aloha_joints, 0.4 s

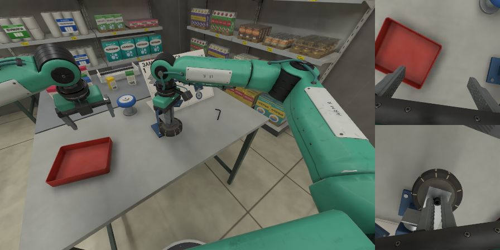R joints 98 22 -90 95 -82 92 22, 577 -31 999, -1 1 -100, -77 63 1, 12. L joints 103 48 -88 113 87 -97 87, 568 231 1050, 23 11 -97, 39 -92 -1, 110. Torso joints 580. Base. Camera 137 -15 1376, 71 -15 -69, -20 -98 0
[1.793, 0.836, -1.533, 1.969, 1.521, -1.694, 1.513, 1.00, 1.706, 0.385, -1.568, 1.653, -1.435, 1.606, 0.386, 0.11, 0.580, 0.000, 0.000, 0.000]

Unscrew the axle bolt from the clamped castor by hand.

[1.796, 0.834, -1.531, 1.966, 1.525, -1.697, 1.512, 1.00, 1.691, 0.387, -1.541, 1.654, -1.453, 1.630, -0.503, 0.00, 0.577, 0.000, 0.000, 0.000]
